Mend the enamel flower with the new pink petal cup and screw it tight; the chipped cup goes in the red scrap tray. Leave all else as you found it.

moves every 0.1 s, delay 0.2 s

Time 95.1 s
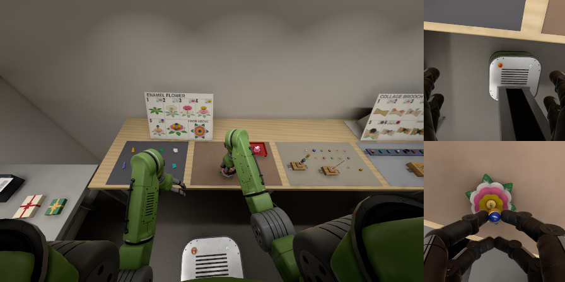C550 R523665341501600499593500538012t518487646i518515646m482506644r482493644e540616268 L448655311500600500600500504126t518574647i518426647m482426647r482574647e446616238

hold
hold
R501502499
R501505498
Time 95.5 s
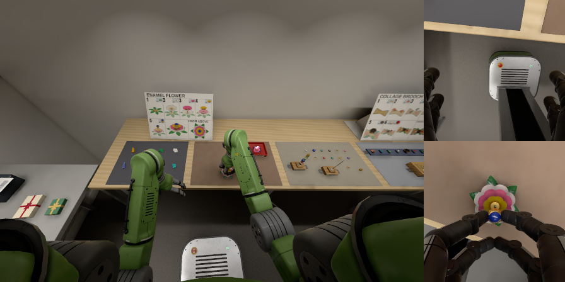C550 R523665341500600500592500539012t518487646i518515646m482506644r482493644e540616268 L448655311500600500600500504126t518574647i518426647m482426647r482574647e446616238

R501508498
R500510499500501500500
R500509499500503500500
R499507499500506500500
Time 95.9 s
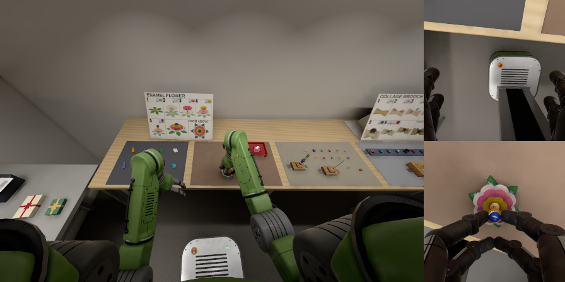C550 R523667341500600500592500538012t518487646i518515646m482506644r482493644e540617267 L448655311500600500600500504126t518574647i518426647m482426647r482574647e446616238

R499504499500511500500
R498502498500515500500
R498501498501517500500
R497502498501518500500
